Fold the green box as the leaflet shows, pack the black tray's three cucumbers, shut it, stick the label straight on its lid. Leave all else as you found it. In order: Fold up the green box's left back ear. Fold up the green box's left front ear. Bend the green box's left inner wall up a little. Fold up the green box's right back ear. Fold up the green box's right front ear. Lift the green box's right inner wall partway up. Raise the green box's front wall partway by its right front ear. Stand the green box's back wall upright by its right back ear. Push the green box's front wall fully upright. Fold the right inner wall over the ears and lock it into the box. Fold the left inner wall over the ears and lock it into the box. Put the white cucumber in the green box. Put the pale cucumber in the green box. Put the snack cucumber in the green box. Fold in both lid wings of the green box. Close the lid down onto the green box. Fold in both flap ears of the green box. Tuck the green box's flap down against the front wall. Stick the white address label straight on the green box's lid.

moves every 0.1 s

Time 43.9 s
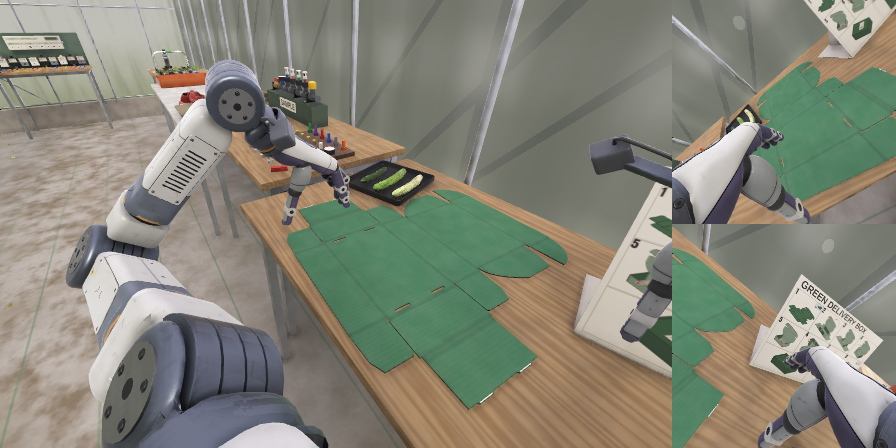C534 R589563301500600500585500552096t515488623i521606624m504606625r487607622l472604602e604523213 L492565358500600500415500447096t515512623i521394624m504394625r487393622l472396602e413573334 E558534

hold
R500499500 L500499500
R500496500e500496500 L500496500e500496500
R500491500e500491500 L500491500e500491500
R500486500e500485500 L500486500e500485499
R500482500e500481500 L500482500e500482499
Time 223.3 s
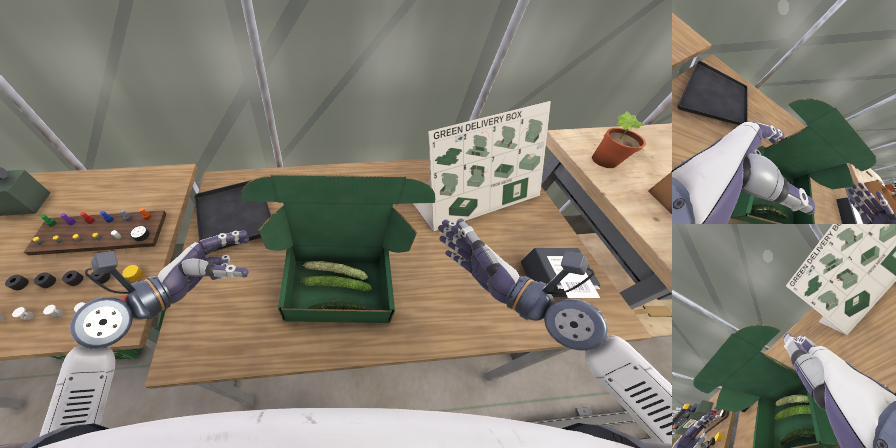C552 R547616319404517521524526593030t556604574i527643597m505654602r482645598l460623585e618600210 L454616320597517518522474406096t523507625i524393624m506392625r490460571l478461564e412623208 E500553

Lt490508497r500500494l502500494
Rm500502498 Ll501500496
Rt504498501i500498502m500501498 Lr500500498l500500498
Rt520479513i499491510m500496504r501489510l500497502 Lt499500500r500500499l500500499
Rt520450532i498477521m501482515r503448523l503474517
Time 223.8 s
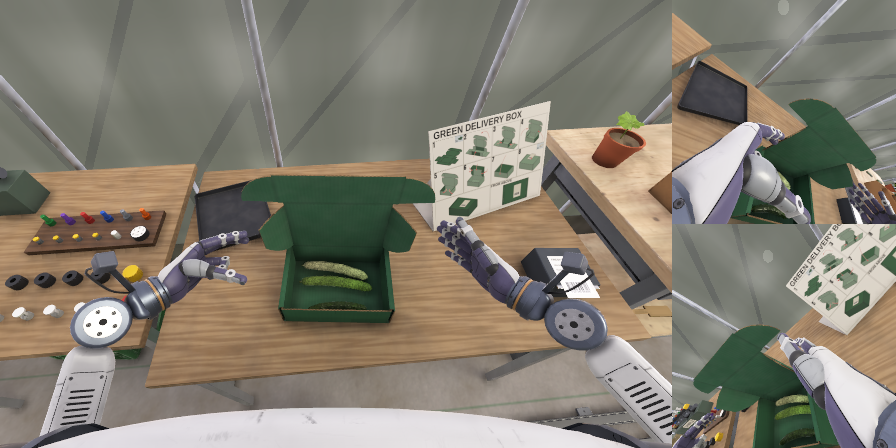C552 R547616319404517521524526593036t569593581i526637604m505649607r483637605l461620588e618600210 L454616320597517518522474406096t515512623i524394624m506393625r490460566l479461560e412623208 E500553

Rt495422545i497468523m502468519r506408501l512434512
Rt451411537i498477515m502460515r507414460l517424481
Rt443432518i499485508r505453447l512448458
Rt459463502r502489466
Rt483485497l504499485
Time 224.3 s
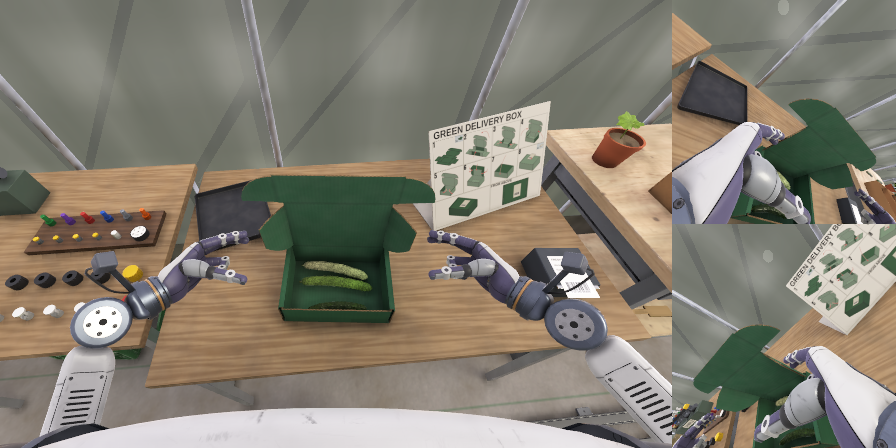C552 R547616319404517521524526593096t520491624i524606624m507607625r490540568l478539562e618600210 L454616320597517518522474406096t515512623i524394624m506393625r490460566l479461560e412623208 E500553

Rt493494498r500500497l501500496
Rl501500498
R500500501t498509501i500487501m500491500 L500500501t500488501i500513501m500509500
R500501503501500500500t499512501i500484501m500487500 L500501504501500501500t500485501i500517501m500512500
R501502507502499499500t500514500i500486500m500488500 L499502507502500501500t500487501i500514501m500512500
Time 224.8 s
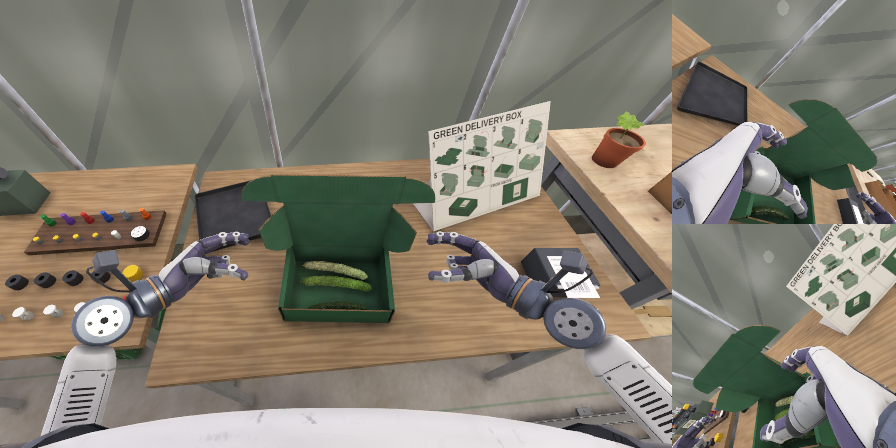C552 R547616320404517521524525594081t515498624i524592625m507596625r490540566l479539560e618600210 L454616321597518519523475406081t515501624i523408625m506403625r490460566l479461560e412623208 E500553

R502504512503499498500t500511500i500488500m500488500 L498504513503501502500i500512500m500512500
R503505517504499497500t500511500i500493500m500488500 L497506518505501503500t500489500i500506500m500512500
R504507522506499496500t500505500i500495500m500495500 L496507522506501504500t500500498i500505500m500505500
R504508525507499495500t500504500m500495500 L496508525506501505500t499500498m500505500
R505509527507499494500t500504500i500496500 L496508528507501506500i500503500
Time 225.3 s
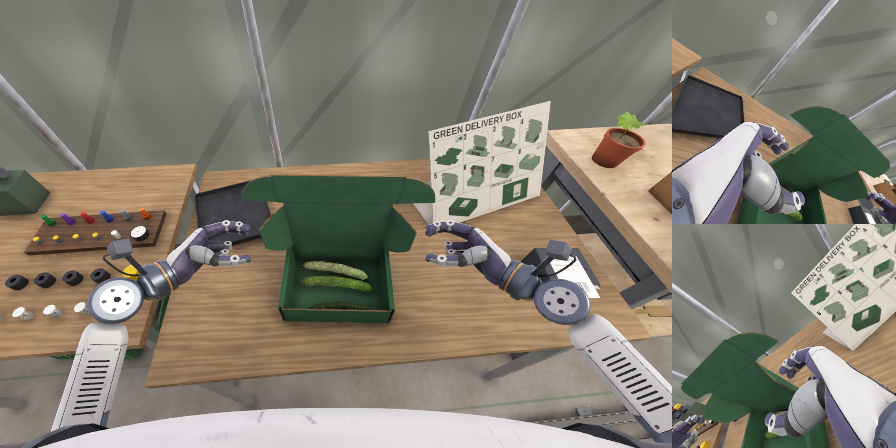C552 R549619330404521520524514596058t515510624i524582625m507584625r490540566l479539560e616605218 L453620332596522518522485404063t515494624i523417625m506416625r490460566l479461560e411625217 E500553

R505509528507499494500t500501500i500499500m500499500 L495509529508501506500t500495500i500504500m500505500r500499499l500500499
R505510528508499494500t500501500m500499500 L495510529508502506500i501500500m500501500r500499500l500501500
R505509528508499495500 L495510529507502505500t500495500i500501500m500502500
R505509526507499495500i500501500 L495509528507501505500t500498500i500498500m500499500r500500501l501500500
R504508524506499495500 L496508525507501505500
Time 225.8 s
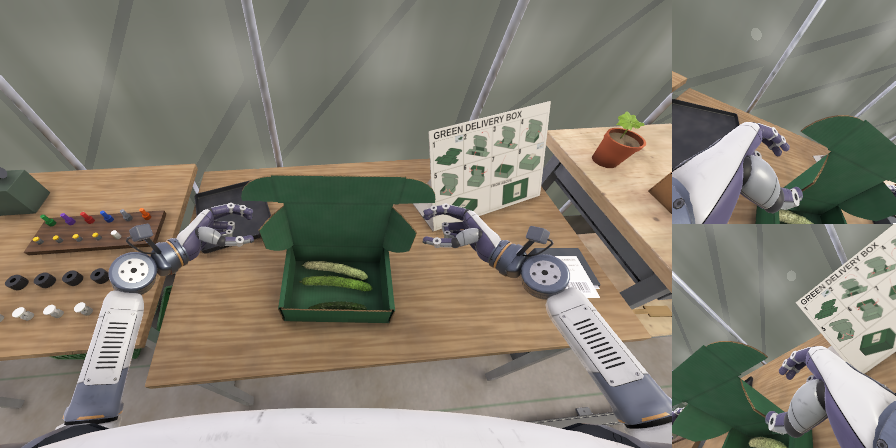C552 R551624344406528521522499598056t515511624i524582625m507582625r490540566l479539560e610613229 L450625346594528519519501402055t515488624i524419625m506418625r490460566l479461560e411627231 E500553

R504508521506499495500 L497508521506502505500
R503507518505499495500 L498507518505502504500
R502505512503499496500 L499505513503502503500
R496504506502498498500 L504503506502503503500
R481503498501495499500 L518502498501506502500
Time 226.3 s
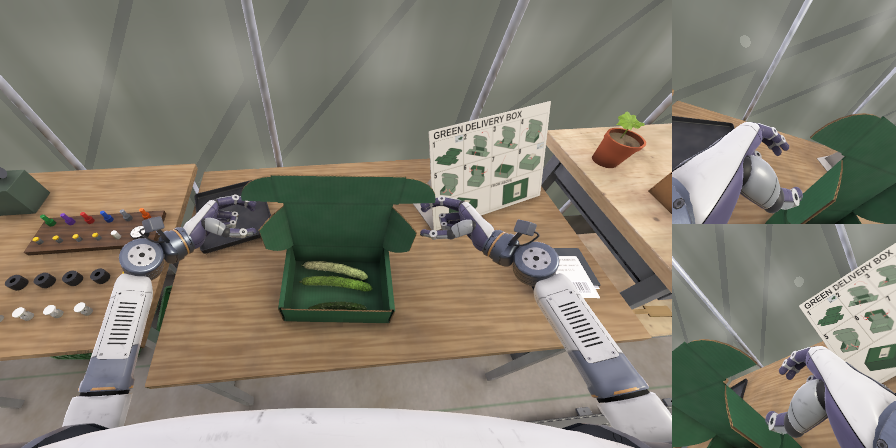C552 R551628351408532520518492598056t515512624i524582625m507582625r490540566l479539560e606617236 L451628353593533516514508401056t515488624i524418625m506418625r490460566l479461559e411628240 E500553

R469501492500491499500 L531502491500509501500
R467500490500486498500 L534501489500514501500
R471501490500482498500 L529500489500518502500
R473501492500479498500 L526501492500520502500
R473500495500478498500 L527501494500522502500t501501500
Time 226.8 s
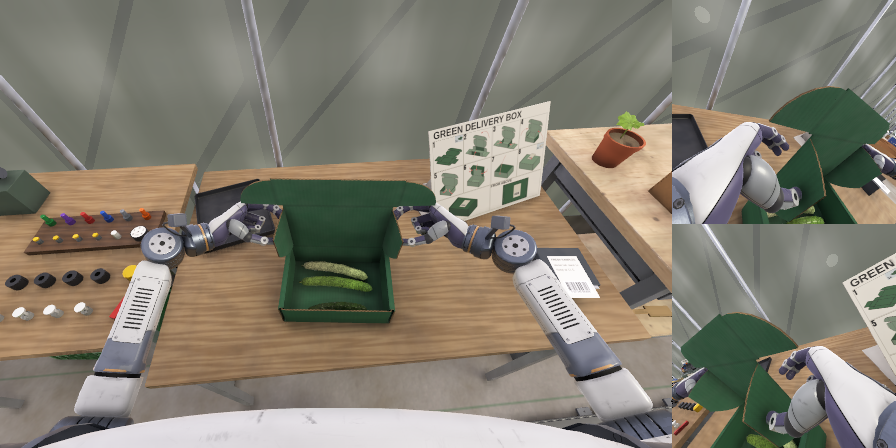C552 R535628345407535493489492599055t514512624i524582625m507582625r490540566l479539560e603618244 L466628347593535489485508401055t514488624i524418625m506418625r490460566l479461559e411627246 E500553

R473500498500478498500t501499500 L527500497500522501500
R477500499500481499500 L523499499500519501500
R487500499500489499500 L513500500500511501500
R495500498501496500500 L505501498501504501500
R499503494504500500500 L501503494503500500500
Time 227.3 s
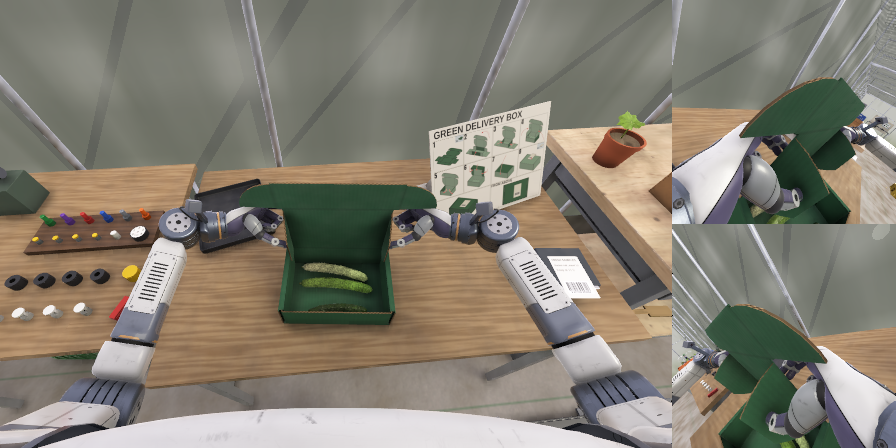C552 R528628344411537473467491594056t514511624i524582625m507582625r490540566l479539560e600618255 L474629345587537469463509407057t515489624i524418625m506418625r490460566l479461559e411625257 E500553

R500506490508501500500t502500500 L500505490508500500500t501500500
R500509485514501500500 L500509486514500500500
R499512482520500500500 L501512481520500500500
R499515478525500500500 L500515477525499499500t500499500
R499517475528500500500 L500517475528500499500
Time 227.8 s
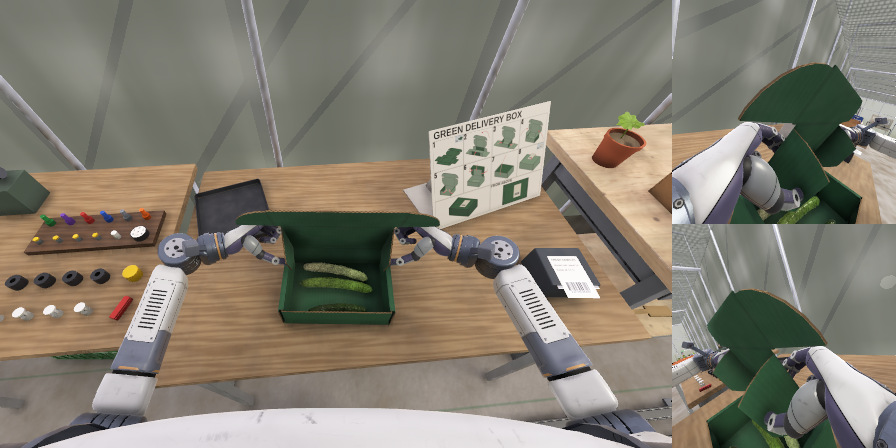C552 R528634336411544486467461586057t516510624i524583625m507582625r490540566l479539560e596623244 L473634337588544483464538415058t516490624i524416625m506418625r490460566l479461559e415628247 E500553

R499519476529500500500t500501501 L500520476529500500500
R499521478529500500500t499502501i500499501 L501521478529500500500t500498500i500502500
R500523482528500500500 L501523481529500499500
R500521486524500500500i500498500 L501521486524500499500i500503500
R499513493514500500500i500499500m500499500 L501513492514500500500t500498500e506501494
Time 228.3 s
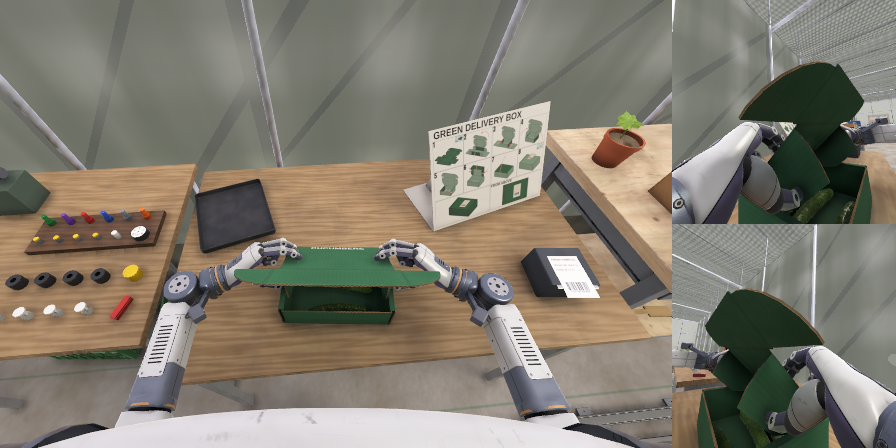C552 R528644327412546508467427560057t515511625i524583626m507582625r490540566l479539560e583629232 L473644328589546505465573441058t515489624i524417625m506418625r490460566l479461559e425632235 E500553

R499505498t500509499i500496500m500496500r500500498l500500499
R499501501501500500500t500516498i499492500m500492499r500500497l501500497 Li499503500
Rt501517497i499492499r500500497
R500500500t501510499i499492499m500494499r500500497l501501497
Rt501501500i500494499r500500497 Lt500497500i500503500
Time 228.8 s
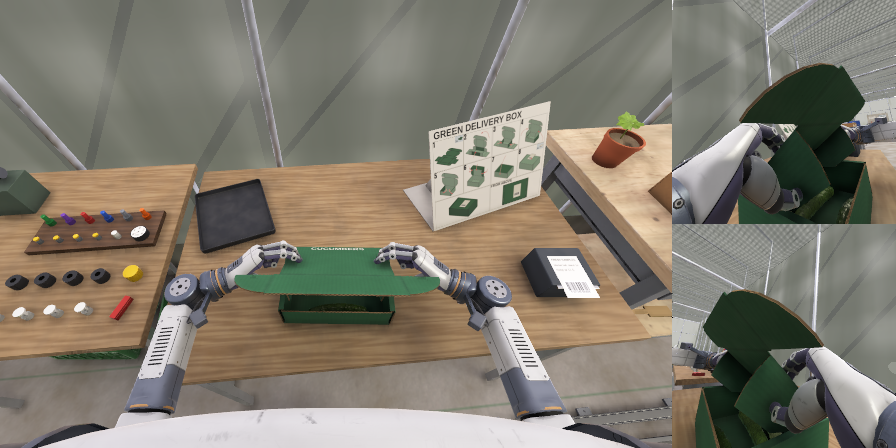C552 R528645327412546509467426558040t515523624i523579625m507577625r490540562l479539556e581629231 L473645328588547505465574443057t515490624i523418625m506418625r490460566l479461559e424632234 E500553

R501501499500499498500t500498501i500496500r500500497l500500498e507498502 L499500501501502501500
R502501499502495494500t500497500m500498500r500501498l500500498 L498501500502505505500
R504501499504490490500t500497500i500498500l500501499 L497501499504509510500
R504502499507487487500m500499500l500501500 L496501499507513513500
R504502499508486485500t501499500i500499500r499500502l500500501 L496501499508515515500
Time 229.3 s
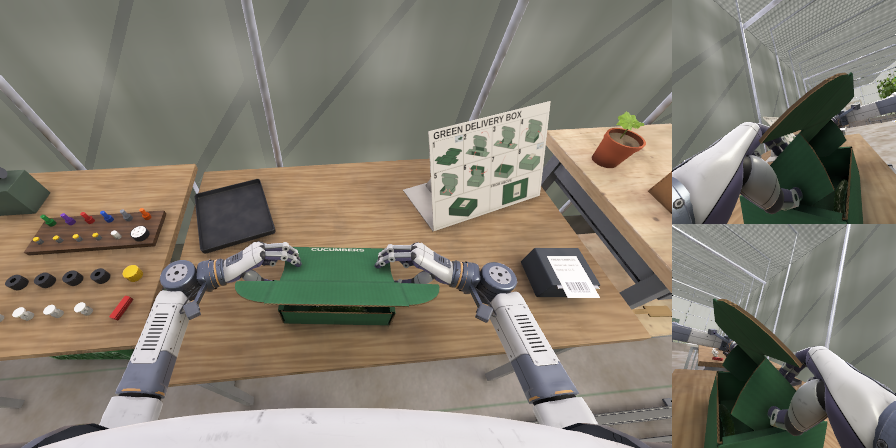C552 R529646326419559501448428547044t515518624i524578626m507576625r490541560l479540554e588627236 L472646327581559497446571455055t515488624i524419625m506418625r490460566l479461559e419630239 E500553

R503502499507486485500l500499502 L497501499507514515500
R503501499505487485500t500497501i500501500m500504501r500500503 L497501499505513515500t500501500i500501500
R503500499504488483500t500493500i500504499m500507500r500500502l500500502 L498500499505512516500
R502500500503489484500t500494500r500500502l500500502 L498500500504511515500
R501500500502494491500i500503500r500500502 L499500500502506509500
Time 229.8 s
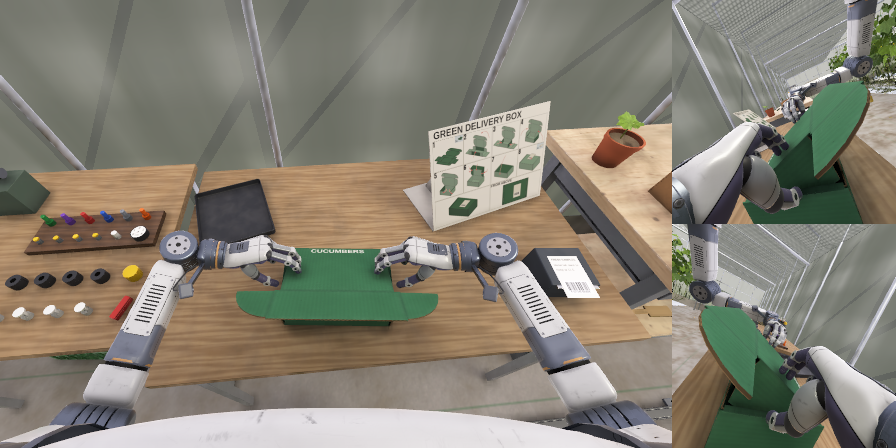C552 R531647325439579490423443528056t515512624i524583625m507582625r490541563l478540557e596622247 L470647327561578488422557475056t515488624i524417625m506418625r490460566l479461559e410626249 E500553

Rr500500502l500500502 L499501500
R499500499500500500500r500500502 L500501499500500501500
R499499500i500499500l501500501
Ri500498500 Li500504500
R500500500500499498500 L500500500500501502500
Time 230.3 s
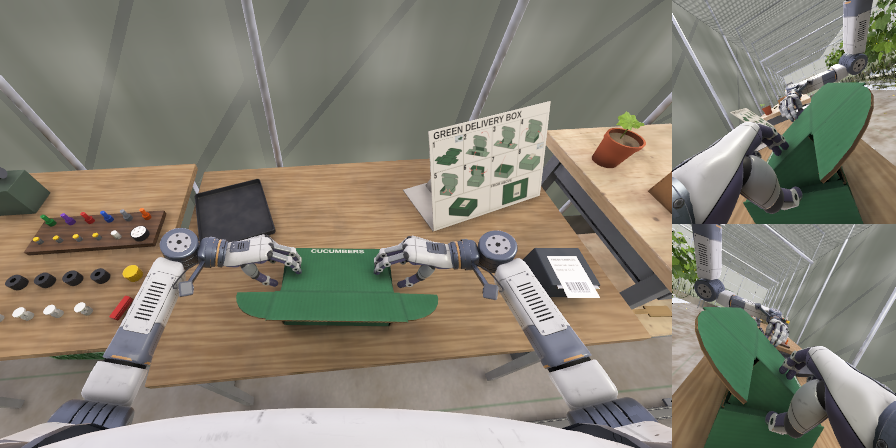C552 R531647325440579490422444528057t515511624i524583625m507582625r490541566l479539559e597621248 L470647327560579488421556475056t515488624i524416625m506418625r490460566l479461559e409626250 E500553

R500501500503492486500 L500500500503508514500
R500501500505486473500 L500500499506514526500i500504500
R501500501505486471500i500499500 L499501500506514528500i500504499
R500500500504490476500 L499501499504511524500
R499501498503493480500 L501501498504507520500
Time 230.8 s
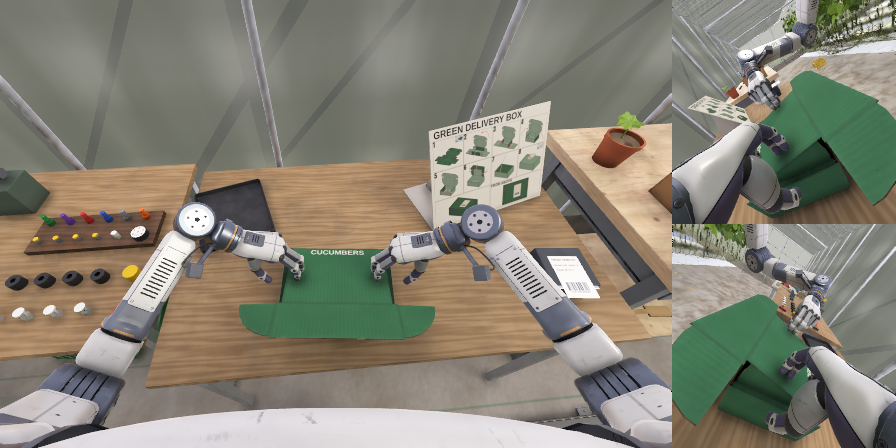C552 R532648325478597488403479508056t515511624i524583625m507582625r490541566l479539559e602615259 L468648326522597487402522496056t515488624i524419625m506418625r490460566l479461559e404620260 E500553

R498502496503495481500 L501502496504505519500i500503500
R498504495504496481500 L502504495504504519500
R498505495505497482500 L502506495505503519500
R498506494504498484500 L502507494505502516500i500501501
R498506492504498487500 L502506492504502512500i500500501
